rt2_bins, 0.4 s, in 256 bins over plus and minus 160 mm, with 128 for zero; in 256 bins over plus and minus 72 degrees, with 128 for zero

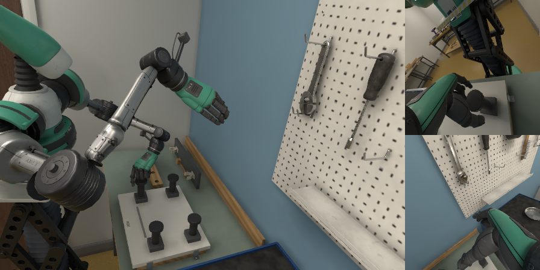R 535 -109 575, 34 66 -67, 82 -56 -13, 96, tips 15 -12 123, 21 106 124, 4 106 125, -13 107 122, -28 104 102. L 329 162 111, 0 -1 -100, 70 72 -1, 50, tips 15 -3 125, 15 -92 126, 6 -44 69, -10 -41 60, -21 -40 54. Base. Camera 384 -870 852, 17 88 -44, 98 -13 11

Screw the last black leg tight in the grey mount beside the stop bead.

0 128 128 128 128 128 128 0 128 128 128 128 128 128 128 128 128 128 128 128 128 128 128 129 127 130 129 129 208 124 128 128 128 128 129 128 128 128 130 128 129 131 128 129 132 128 128 128
